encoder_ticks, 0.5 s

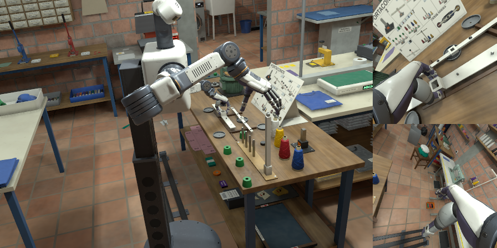R joints 65 110 -39 135 -92 78 -132, 359 -420 475, 0 -1 -100, 96 -29 0, 96, tips 15 -12 123, 21 106 124, 4 106 125, -13 107 122, -28 104 102. L joints -28 28 32 100 46 -52 -15, 342 532 39, 0 0 -100, -98 -18 0, 31, tips 15 -24 124, 23 -69 125, 6 -69 125, -10 -40 64, -21 -40 58. Torso joints 830. Base. Camera 109 -1504 976, 0 90 -44, 99 -4 -10
2792,3298,1608,3579,1006,2941,545,96,15,-12,123,21,106,124,4,106,125,-13,107,122,-28,104,102,1727,2370,2414,3186,2576,1461,1876,31,15,-24,124,23,-69,125,6,-69,125,-10,-40,64,-21,-40,58,830,0,0,2048

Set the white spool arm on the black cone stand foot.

2793,3300,1606,3579,1007,2939,544,96,15,-12,123,21,106,124,4,106,125,-13,107,122,-28,104,102,1709,2386,2443,3242,2581,1415,1910,16,18,-52,114,22,-54,121,5,-57,120,-10,-40,59,-21,-40,54,830,0,0,2048
